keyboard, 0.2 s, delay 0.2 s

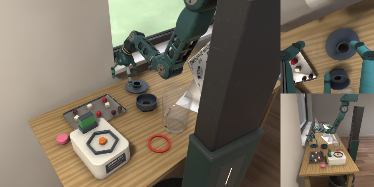R -90 652 1048, 1 100 1, 98 -1 -19, 127, tips 0 -72 153, 62 36 153, -62 36 153. Base. Camera 742, -1 59 81, 100 2 0

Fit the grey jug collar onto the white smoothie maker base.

B -46 0 -0.2
